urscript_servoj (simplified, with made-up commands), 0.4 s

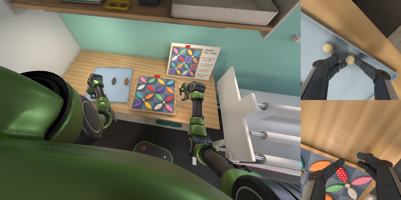R joints -12 17 83 21 -65 147, 611 -70 83, 0 0 -100, -74 -67 0, 29, tips 0 -24 145, 12 23 146, -12 23 147. L joints 45 18 71 -40 -89 -89, 377 620 23, 0 0 -100, -72 70 0, 16, tips 0 17 145, 12 -16 146, -12 -16 146. Torso joints 695. Base. Camera 94 24 882, 43 16 -89, 35 -94 0
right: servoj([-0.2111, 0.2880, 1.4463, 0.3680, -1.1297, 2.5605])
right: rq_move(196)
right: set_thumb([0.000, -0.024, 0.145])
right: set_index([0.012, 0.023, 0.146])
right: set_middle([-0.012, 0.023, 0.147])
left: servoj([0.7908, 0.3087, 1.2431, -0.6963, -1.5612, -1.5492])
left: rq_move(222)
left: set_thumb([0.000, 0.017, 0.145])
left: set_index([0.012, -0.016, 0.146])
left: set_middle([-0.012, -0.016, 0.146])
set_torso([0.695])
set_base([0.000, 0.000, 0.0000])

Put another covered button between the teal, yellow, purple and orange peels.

right: rq_move(195)
right: set_index([0.012, 0.022, 0.146])
right: set_middle([-0.012, 0.022, 0.147])
left: servoj([0.7849, 0.2967, 1.3188, -0.6894, -1.6134, -1.5622])
left: rq_move(255)
left: set_thumb([0.000, 0.000, 0.137])
left: set_index([0.012, -0.002, 0.141])
left: set_middle([-0.012, -0.002, 0.141])
set_base([0.000, 0.000, -0.0004])
